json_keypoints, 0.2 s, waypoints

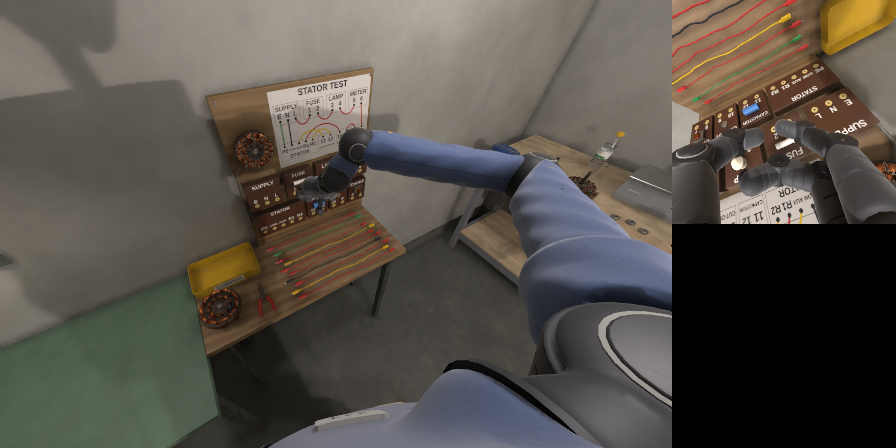R 817 -175 371, 69 14 -71, 18 92 36, 0, tips 0 -36 170, 15 -2 169, -15 -25 119. Base. Head -20 45. Camera 134 -35 931, 66 -23 -72, -34 -94 0
{"arm": {"points": [734.2, -192.3, 456.3, 815.5, -184.7, 367.8, 819.2, -166.0, 375.1], "thumb": [0.0, -36.5, 170.4], "index": [15.2, -1.9, 169.2], "middle": [-15.2, -25.2, 119.4]}, "base": [0.0, 0.0, 0.000], "head": [-0.342, 0.792]}

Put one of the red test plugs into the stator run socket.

{"arm": {"points": [740.3, -179.3, 421.9, 820.6, -161.6, 333.9, 821.6, -142.5, 341.0], "thumb": [0.0, -37.0, 170.7], "index": [15.2, -2.0, 169.3], "middle": [-15.2, -25.3, 120.0]}, "base": [0.3, -0.1, 0.000], "head": [-0.333, 0.790]}
